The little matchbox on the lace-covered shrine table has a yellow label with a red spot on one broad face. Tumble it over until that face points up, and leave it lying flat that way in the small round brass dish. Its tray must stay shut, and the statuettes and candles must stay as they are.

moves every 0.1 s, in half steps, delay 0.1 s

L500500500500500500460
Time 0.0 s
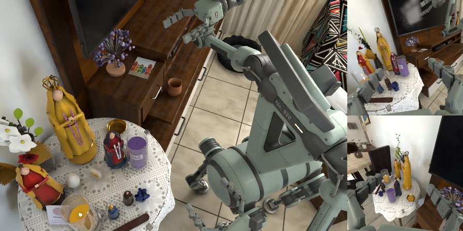C554 R507620415420529447452524585116e545676488 L536670308440507580580501560116e628727278

L488504505497498497460
L467512510491494492460
L444518517485490487500
L425524524482486481500
L415530528481482480460e437476481
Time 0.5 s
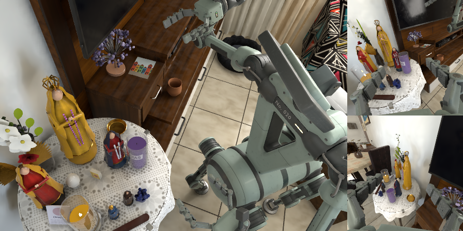C554 R508620415420529447452524585116e545676488 L527673311437518576577500564102e624725275

L412530528481482480460e429476489
L414530527482482478460e425472494
L414530527480480477460e421468498
L414532530480478477463e418468507
L414532530482478478500e417468517
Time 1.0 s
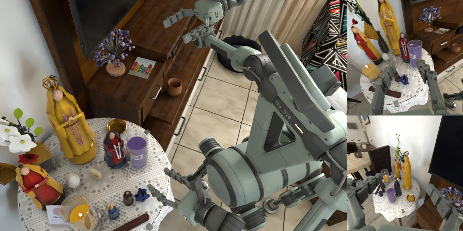C554 R508620415420529447452524585116e545676488 L503682319432544559565498576051e604718272

L415534528485480478500
L415534528485478478500
L415536531485478478500
L417538533486478479500
L418542531489478482500
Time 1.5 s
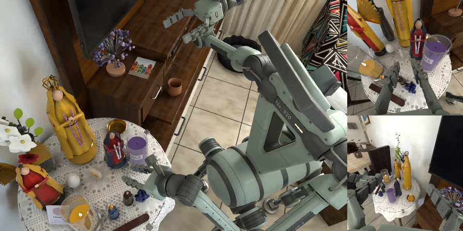C554 R508620415420529447452524585116e545676488 L479691327434565538548498587033e582707279

L421548531491480483500e441470557
L431546529492482488500
L447540525494488492500
L463532517496492496500
L475528513
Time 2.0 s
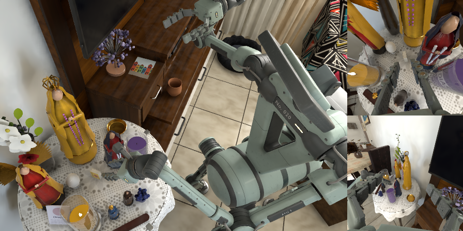C554 R508620415420529447452524585116e545676488 L461703334439576523535500594033e567699292

L485516508500498500500
L494506503
L499500501
hold
hold
L493508502500498500500
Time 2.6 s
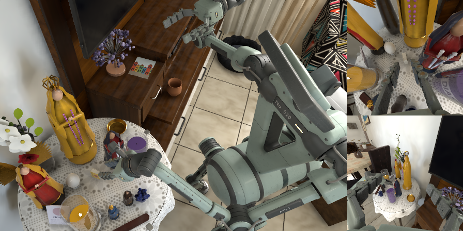C554 R507620415420529447452524585116e545676488 L458706336439576521533500594033e566699295

L481522507501496499500e493488496
L468536512501496499500e489484501
L460546512500496500500e486486512
L464544513e486484509
L472534510e490484505
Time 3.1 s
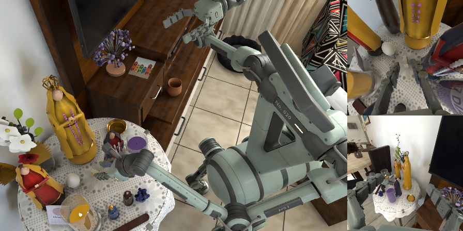C554 R508620415420529447452524585116e545676488 L452713338439577520531500595033e563696296

L482524505
L488516505
L493508502
L497502500
hold
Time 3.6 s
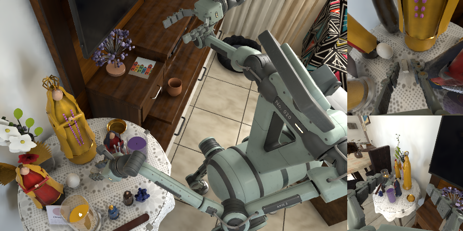C554 R507620415420529447452524585116e545676488 L447719339439577520530500595033e561693298

L501500501500500500480
L500500500
hold
hold
hold
hold
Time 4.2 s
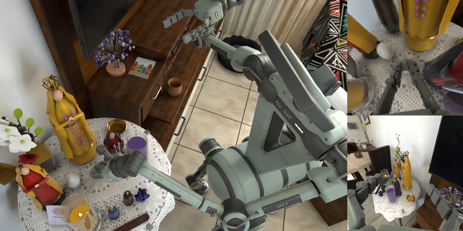C554 R507620415420529447452524585116e545676488 L447719339439576520530500595015e561693298

hold
L500500500500500500497
hold
hold
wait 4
R494502497501500496460 L504478496499504504500
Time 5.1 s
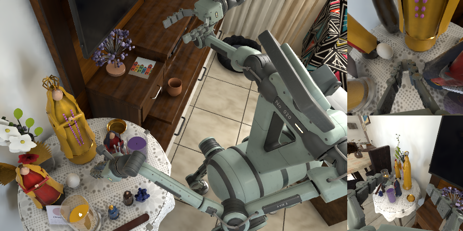C554 R507620415420529447452524585116e545676488 L447719339439577520530500595014e561693298

R490506493502500491460 L511452491496510507500
R487508491502498489460 L515428487492518515500
R482510490504498487500 L515416487491524519500
R480510490505500486500 L517418491490526520500
R480512490505500483460 L514422496488526522500
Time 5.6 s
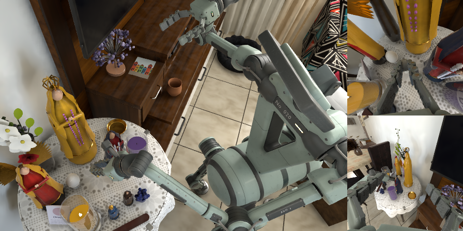C554 R504622414424537447453526585112e546672490 L450705337434571524542508591014e563692290

R480514487503500484460 L513428504487526523500
R480514487505500486465 L513432506487524523500e506492478
R480514487505500486500 L515434511487524523500
R479516484503502484500 L516438515487524523500
R479518484503502484500 L515442516487524523500
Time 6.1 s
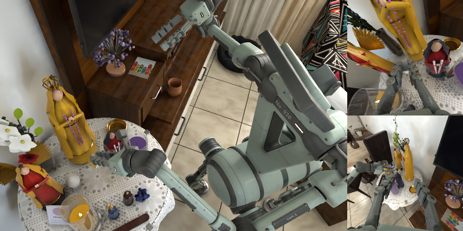C554 R499625410430550449458529586052e546663492 L454685338426559533558530576014e565689282

R481520483503502484500 L514446521487524523500
R479522484503502484500 L515450525486524522500
R479522481505504486500 L517454529487524523500
R479522481504504487500 L516460533486522525500
R481524480502504486500 L514466535486522525500
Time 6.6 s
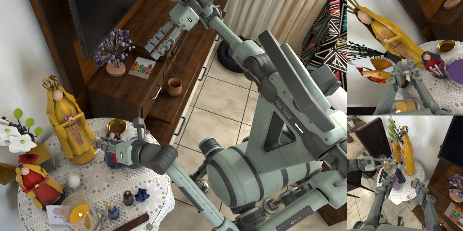C554 R493631405438562453465532588053e547652494 L458670344423547543564552557014e566686277

R481526480503504484500 L515472540484522523500
R479528478505504486500 L513478542484520523500
R479528478504506487500 L512484546484520523500
R479530478502506486500 L511494550481520524500
R479530476502506486500 L511504550481520524500
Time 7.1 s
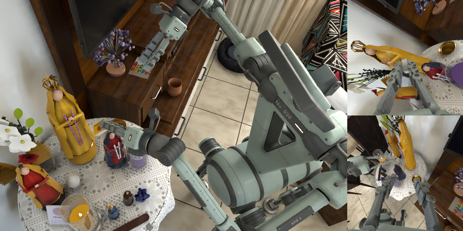C554 R487638399445572458473533591053e547639493 L462663355423536552558573535014e566685277

R479532476502506486500 L510514552479518524500e496510513
R479534476504508487500 L510526549477516522500
R479534478504508487500 L512536549474514520500
R479534478502506489500 L519540542473512518500
R479534478501506490500 L526540534470510516500
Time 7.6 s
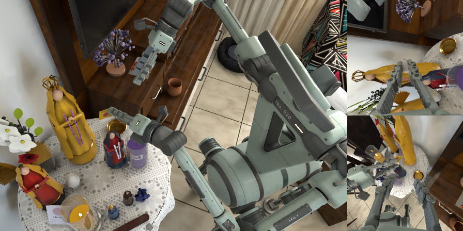C554 R481647393453581464484533593053e544625488 L465669369425532557544589509014e565686280

R479534478501506490500 L531532528468506514500
R481536480502506491500e480478477 L532520524468504514500
R484532482503504494500 L529510521472504510500
R487528485501502496500 L522502517478502507500
R490522491500502497500 L515496513485502505500
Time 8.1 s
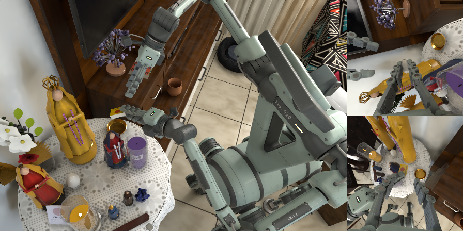C554 R475657387459585468492532594053e540617482 L473676377423537552531593480014e565685280

R493516493 L510498509487502502500
R496508496 L506498505
hold
L500500500
hold
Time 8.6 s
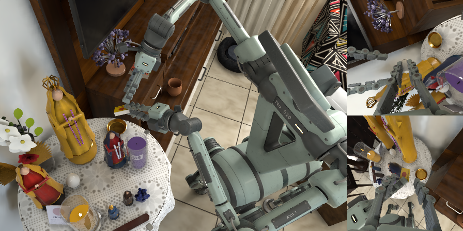C554 R474661385460586468493532595053e538616480 L476675379423540549529591471014e563683281

R499504499
R488522492500500497500
R478544483
R475550480
R481542483
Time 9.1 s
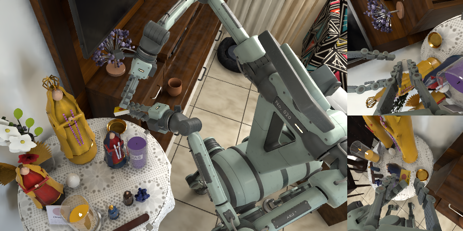C554 R470667383461587468494532595053e536615478 L476675379423540549529591471014e563683281

R487530488
R491522492
R494510497
R499502499
hold
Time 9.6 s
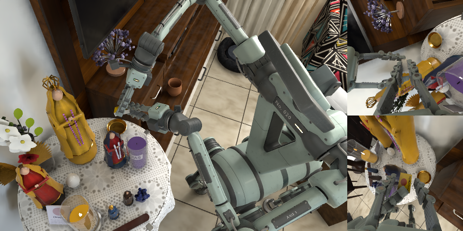C554 R467673381461586468494532595053e533614474 L476675379423540549529591471014e563683281

R500500500500500500479
hold
hold
hold
hold
hold
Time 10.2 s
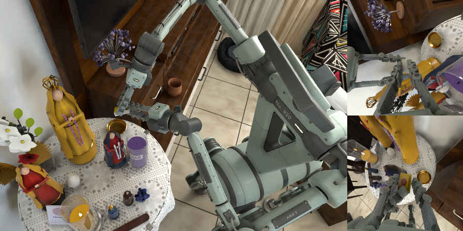C554 R467673381461586468494532595035e533614474 L476675379423540549529591471014e563683280

hold
hold
R501500499500500500497 L500500500500500500508
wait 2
R500500500
L499500501
hold
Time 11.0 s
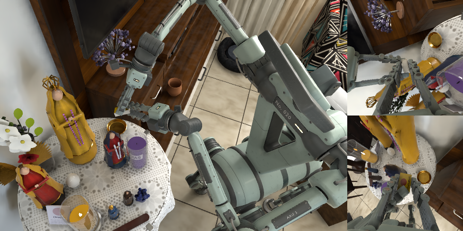C554 R467673381461586468494532595034e533614474 L476675379423540549529591471023e563683280

L510494495
L528484487
R497512503500500503500 L547476469
R491532510506500508500 L561474450
R484556521512498514500 L568474437
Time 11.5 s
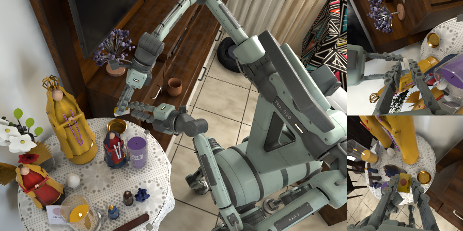C554 R467674381460586468493532595034e533615474 L482672376423540549528591471022e565682276

R480578525515496519500 L569474430
R477590531517496520500e486522498 L563478436500500500537
R477592531518496522500e481524494 L550484445
R477594531519494520500e477524490 L536488460
R479594527518494519500 L527492470
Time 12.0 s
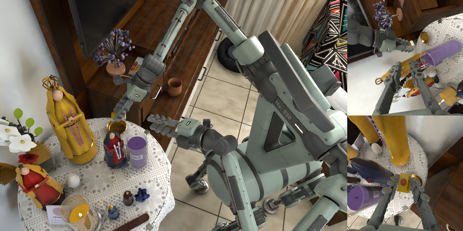C554 R462695388447582479487516598034e529619474 L499666359422539549528592471022e578680260

R484586523515496516500 L516494482
R490572518512496511500 L507498493
R493554510507498507500
R496538504504498504500
R499524501
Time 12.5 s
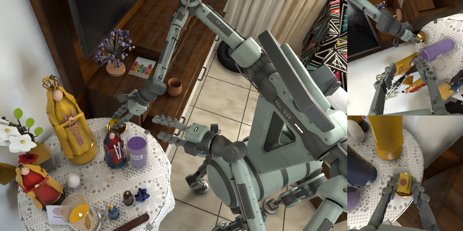C554 R458717393438577487481502598034e522625469 L503664354422540549528591471060e582679256

hold
hold
R500500500
hold
R499506501
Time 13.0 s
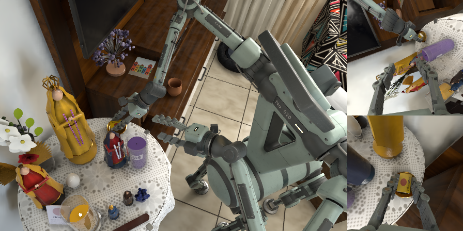C554 R457720394437577487481501598034e521626468 L503664354422540549528591471059e582679256

R497514503
R497520503501500501500
R499522501
R499518501500500500500e494498492
R499514501e494494489
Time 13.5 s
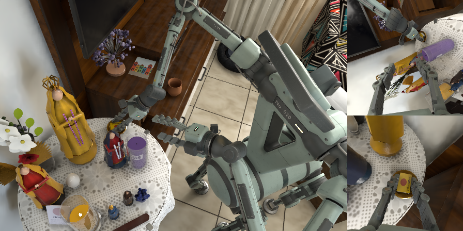C554 R457724394437577488481500598034e520627467 L503664354422540549528591471059e582679256

R500508500e495494490
hold
hold
hold
R500500500500500500500
hold
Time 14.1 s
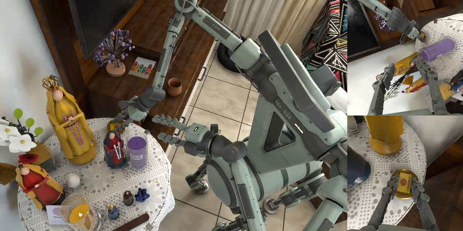C554 R457725394436576487481500598034e519626465 L503664354422540549528591471059e582679256

hold
hold
R500500500500500500506
hold
hold
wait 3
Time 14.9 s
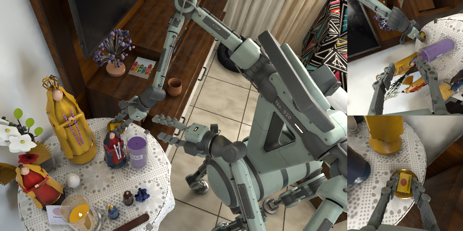C554 R457725394436576487481500598040e519626465 L503664354422540549528591471059e582679256

hold
R500490500
R501478499
R510458501
R523438505
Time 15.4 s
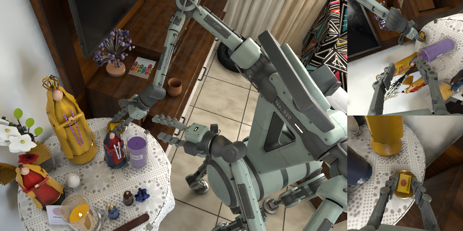C554 R457722394436576487481500598040e520625466 L503664354422540549528591471059e582679256

R531430507
R534432507501500499530e539480535
R531442507
R524454506
R519466503
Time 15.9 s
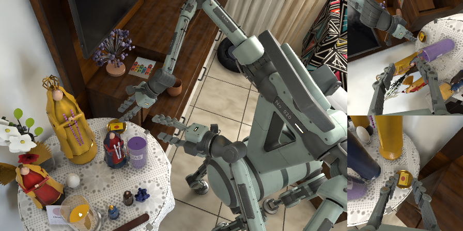C554 R465704396437576487480500598040e530619474 L503664354423540549528591471059e582679256

R513476504
R509488502
hold
R500500500
hold
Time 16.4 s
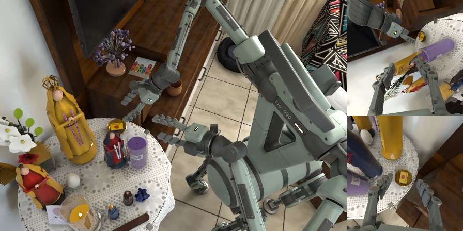C554 R468700396437577488481500598070e533618477 L503664354422540549528591471059e582679256

hold
hold
hold
hold
hold
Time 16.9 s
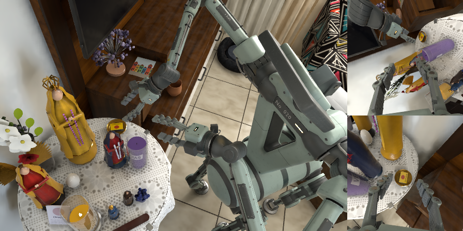C554 R468700396437577488481500598070e533618477 L503664354422540549528591471059e582679256

hold
hold
hold
hold
hold
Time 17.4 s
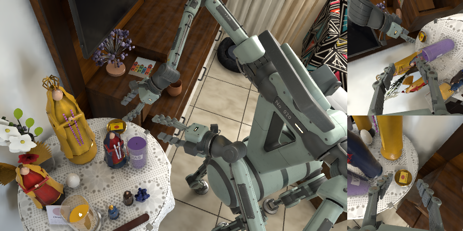C554 R468700396437577488481500598070e533618477 L503664354422540549528591471059e582679256

done
